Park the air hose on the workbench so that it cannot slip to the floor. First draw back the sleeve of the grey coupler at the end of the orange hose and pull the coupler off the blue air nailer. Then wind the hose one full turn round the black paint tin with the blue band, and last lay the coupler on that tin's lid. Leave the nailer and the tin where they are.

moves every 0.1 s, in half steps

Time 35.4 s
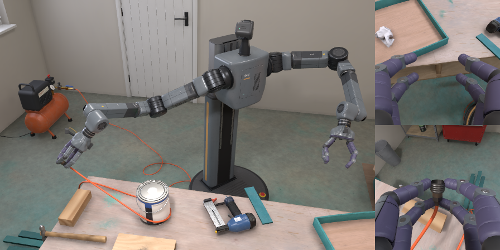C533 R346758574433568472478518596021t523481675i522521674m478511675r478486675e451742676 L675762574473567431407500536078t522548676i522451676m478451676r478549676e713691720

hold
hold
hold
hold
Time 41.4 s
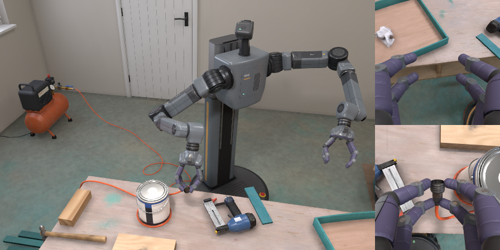C533 R495776543487588454401493515021t523481675i522521674m478511675r478486675e457751666 L675762574473567431407500536078t522548676i522451676m478451676r478549676e713691720

R496506406496526480500e515498425
R484500415496530480500e517498433
R473496425498532482500e516494440
R466492436499534484500
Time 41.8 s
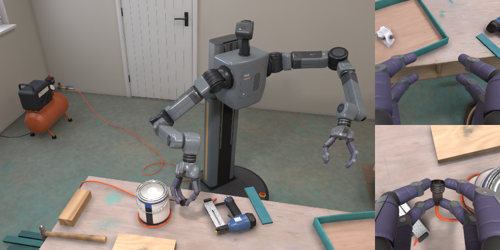C533 R491776525488589456407506537021t523481675i522521674m478511675r478486675e460750649 L675762574473567431407500536078t522548676i522451676m478451676r478549676e713691720

R461488448501534483500
R458484457501532485500
R456482470504532486500
R454480482506534485500
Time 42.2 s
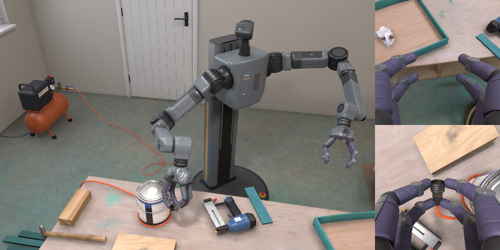C533 R481773516488592462421515560021t522481675i522521674m478511675r478487675e462746640 L675762574473567431407500536078t522548676i522451676m478451676r478549676e713691720

R453478491506534487500
R454478501508534487500
R455478511509534489500
R455480517511532490500
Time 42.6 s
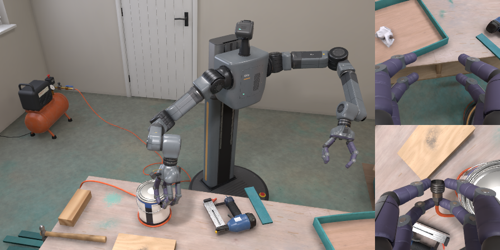C533 R471769518489595471441517579021t522481675i522521674m478511675r478487675e462742636 L675762574473567431407500536078t522548676i522451676m478451676r478549676e713691720

R460484524513532489500
R464490531514532491500e489476498
R469496540517532494500e482470504
R473498545519532494500e481468506
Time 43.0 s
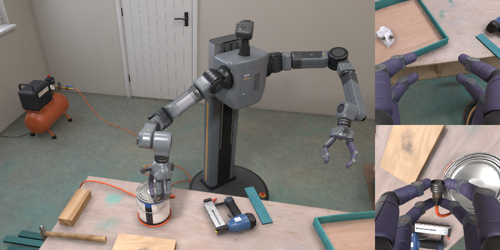C533 R463767526490598485463510592021t522481675i522521674m478511675r478486675e460738635 L675762574473567431407500536078t522548676i522451676m478451676r478549676e713691720

R476502546519532494500e478464510
R476502548519530494500e478462510
R476504548521530493500e481466513
R476502546519530494500e484470510
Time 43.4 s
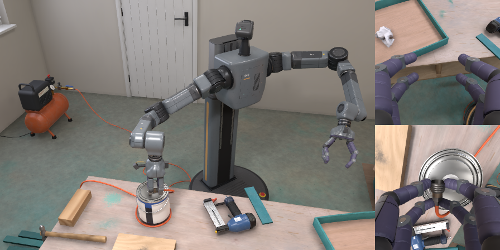C533 R458768537494600502487497599021t522481675i522521674m478511675r478486675e456730638 L675762574473567431407500536078t522548676i522451676m478451676r478549676e713691720

R480502541518524496500e487474511
R485502530514518497500e489476506
R493500517508510497500e494486502
R497500505
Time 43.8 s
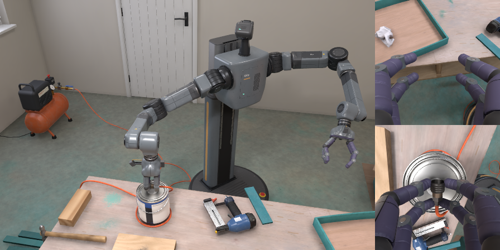C533 R455768543497599510498490599021t522481675i522521674m478511675r478486675e453726639 L675762574473567431407500536078t522548676i522451676m478451676r478549676e713691720

hold
hold
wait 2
R501502502
R501506502e496492501
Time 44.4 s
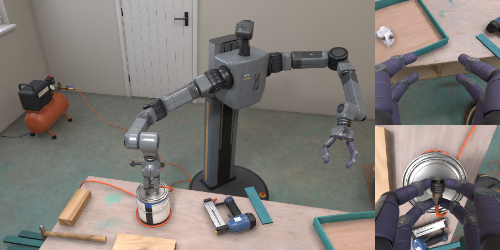C533 R455769543497599510498490599021t522481675i522521674m478511675r478486675e453726640 L675762574473567431407500536078t522548676i522451676m478451676r478549676e713691720

R498510501e495488504
R498510501500502500500e496490501
R498508501
R500508500
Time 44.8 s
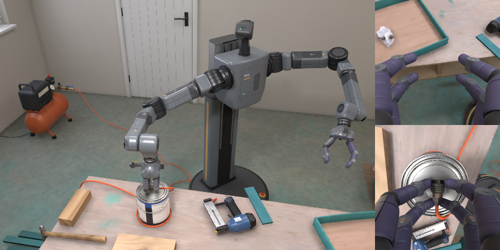C533 R455771543497599510499490599021t523481675i522521674m478511675r478486675e452724640 L675762574473567431407500536078t522548676i522451676m478451676r478549676e713691720

R500510500
R500498500
hold
hold
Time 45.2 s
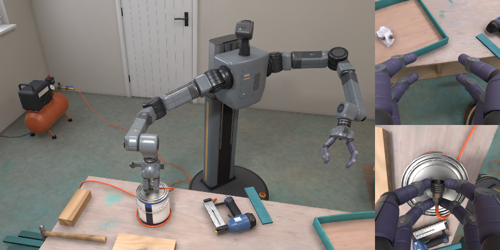C533 R455771543497599510499490599021t522481675i522521674m478511675r478486675e452724640 L675762573473567431407500536078t522548676i522451676m478451676r478549676e713691720

hold
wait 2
R500500500
Rt500534481i500452471m500454467r500548466
Rt500522489i500467484m500471482r500532481
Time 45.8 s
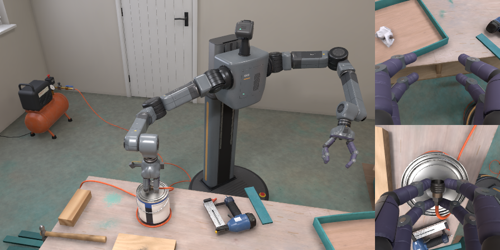C533 R455771543497599510499490599021t522481675i522521674m478511675r478486675e452724640 L675762574473567431407500536078t522548676i522451676m478451676r478549676e713691720

Rt500501498i500493497m500501497r500502496
Rt500489501i500509501m500519501r500483500
Rt500488501i500511501m500521502r500481501
Rt500489501i500512502m500518502r500482502
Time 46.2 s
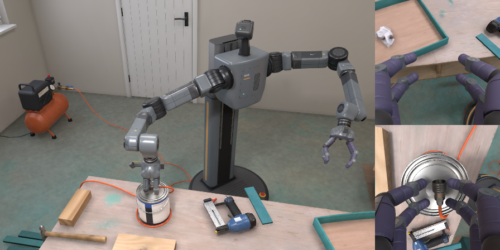C533 R455771543497599510499490599037t522471675i522527675m478526675r478474675e452724640 L675762574473567431407500536078t522548676i522451676m478451676r478549676e713691720

Rt500496501i500505501m500507501r500493501
Rt500501500i500501500m500501500
Rt500502500i500499500
Rm500499500
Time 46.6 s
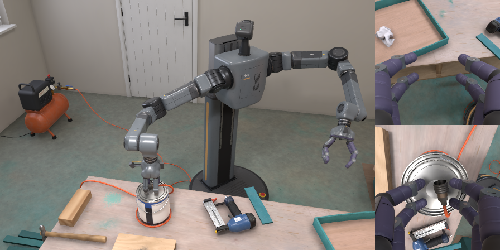C533 R455771543497599510499490599044t522468676i522532676m478532676r478468676e452724640 L675762574473567431407500536078t522548676i522451676m478451676r478549676e713691720

hold
R501498502r500500501
R500490500
R501470497
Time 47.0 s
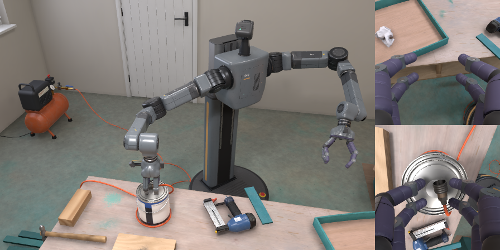C533 R455770543497599510499490599044t522469676i522532676m478532676r478468676e452724640 L675762574473567431407500536078t522548676i522451676m478451676r478549676e713691720

R504446499499498503500
R506428513496492508500r500501499
R510426528496486512500
R510444543493482517500e483496537
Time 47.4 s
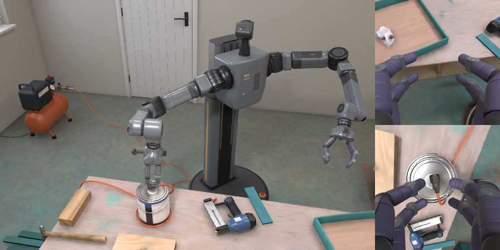C533 R456754546490599506492493599044t522469676i522532676m478532676r478469676e452724641 L675762574473567431407500536078t522548676i522451676m478451676r478549676e713691720

R511462551492478520500e476492554
R510470556492476520500e478498560
R510470556492476520500e482500559
R513470557490478520500e485504562
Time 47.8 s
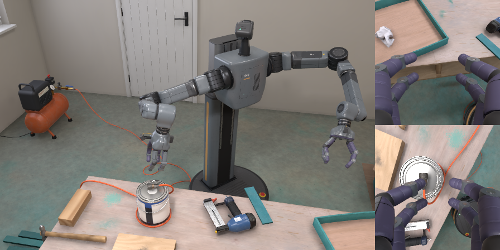C533 R458747558474596495474498597044t522469676i522532676m478532676r478469676e447723654 L675762574473567431407500536078t522548676i522451676m478451676r478549676e713691720

R513468557490478520500e489506561
R511468558492476520500e492506558
R511470558492476520500e495514561
R511472558492478520500
